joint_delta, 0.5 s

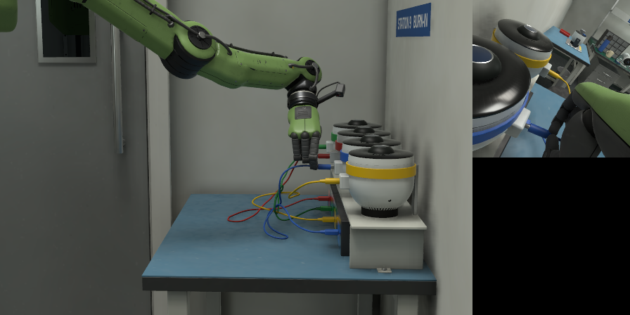R joints 34 39 41 -107 132, 379 -596 138, -1 -9 -100, -95 -31 4, 0, tips 17 38 106, 19 52 108, 7 45 63, -11 43 56. Torso joints 846. Base. Camera -1046 -1112 406, 89 43 -16, 44 -90 -1

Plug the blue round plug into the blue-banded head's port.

R514501478516496501t503515492i503486491m500500500r500500500 B500500500
